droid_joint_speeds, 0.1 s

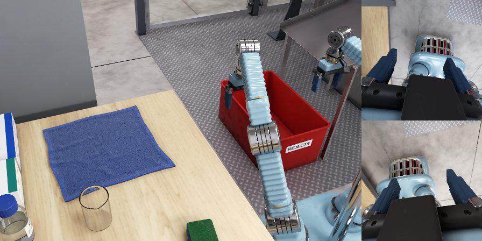R joints -25 9 -2 71 -19 107 18, 424 -203 839, 0 0 -100, 0 -100 0, 94. L joints -24 11 1 63 -20 113 18, 425 203 867, 0 0 -100, 0 -100 0, 94. Torso joints 172. Camera -541 855 1719, 71 -30 -64, -38 -93 1

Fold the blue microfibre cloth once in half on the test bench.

[-0.04, 0.00, -0.08, 0.07, 0.02, -0.08, -0.01, 0.00, -0.02, -0.07, -0.06, 0.20, 0.03, -0.14, 0.02, 0.00, 0.092]
